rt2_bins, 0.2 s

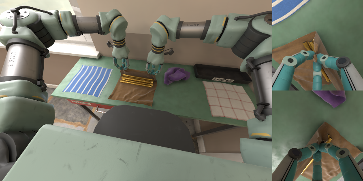R 517 -18 843, 4 0 -100, -100 -1 -4, 1, tips 0 -5 148, 6 7 147, -10 5 148. L 521 170 850, 3 0 -100, 100 1 3, 4, tips 0 4 144, 12 -8 148, -11 -7 148. Base. Head 10 56. Camera 97 13 1245, 55 10 -83, 17 -99 0

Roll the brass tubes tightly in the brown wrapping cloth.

0 126 128 130 128 128 128 171 128 128 128 128 128 128 128 128 128 126 128 130 128 128 128 255 128 128 128 128 128 128 128 128 128 128 128 128 128 128
